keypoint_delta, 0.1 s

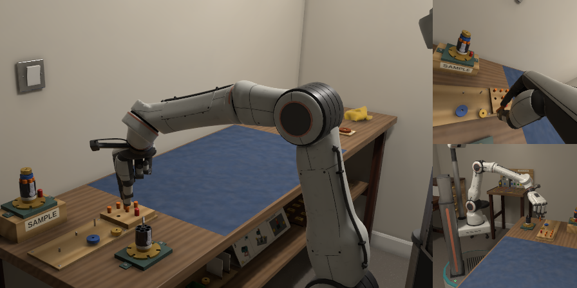R -222 585 1240, -2 100 5, -35 -5 94, 0, tips 21 52 176, 23 81 178, 9 62 93, -14 58 82, -31 59 74. Base. Camera 703, 1 33 95, 100 -3 0

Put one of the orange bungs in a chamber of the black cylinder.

R521480454503499498502500498t500507498i501494498m500500497r500501499l500500499 B500500500
